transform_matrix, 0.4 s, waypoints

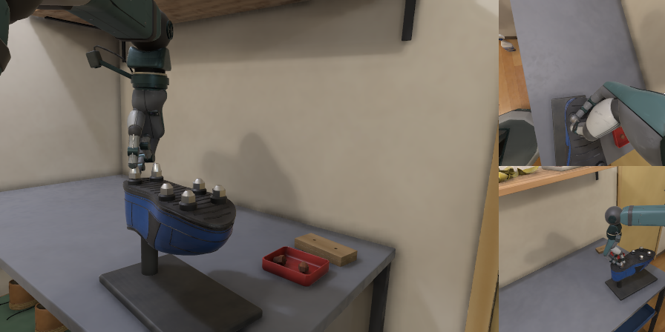R 350 431 214, -34 -50 -80, 45 66 -60, 6, tips 14 31 124, 16 60 125, 7 45 63. Base. Camera 209 -186 328, 51 84 -17, 86 -51 4
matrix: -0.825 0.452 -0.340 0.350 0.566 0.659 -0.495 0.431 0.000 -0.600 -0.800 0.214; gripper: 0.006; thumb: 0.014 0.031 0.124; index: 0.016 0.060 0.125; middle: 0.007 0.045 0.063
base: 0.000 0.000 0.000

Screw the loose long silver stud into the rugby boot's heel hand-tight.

matrix: -0.976 0.176 -0.131 0.347 0.219 0.780 -0.586 0.431 0.000 -0.600 -0.800 0.216; gripper: 0.012; thumb: 0.014 0.027 0.124; index: 0.015 0.064 0.125
